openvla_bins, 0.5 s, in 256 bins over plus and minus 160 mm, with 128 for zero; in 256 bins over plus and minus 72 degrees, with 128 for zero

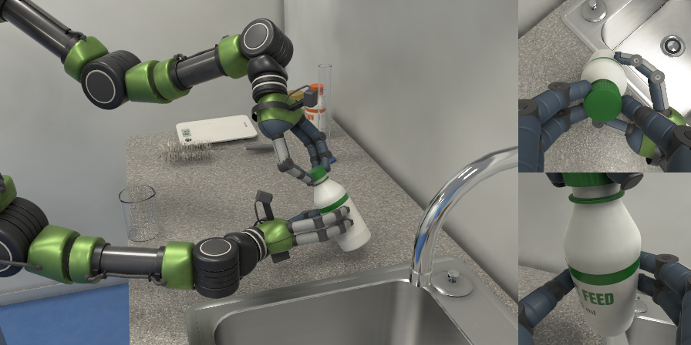R 136 74 910, 95 -31 7, 11 10 -99, 48, tips 0 -32 145, 12 34 146, -12 33 146. L 94 -2 895, 54 83 15, -56 48 -68, 23, tips 0 21 144, 12 -20 146, -12 -19 146. Camera 604, -5 -88 -47

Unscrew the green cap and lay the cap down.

128 128 128 128 128 128 68 128 128 128 128 128 128 128 128 128 127 125 128 75 45 114 17 128 128 128 128 128 128 128 128 128
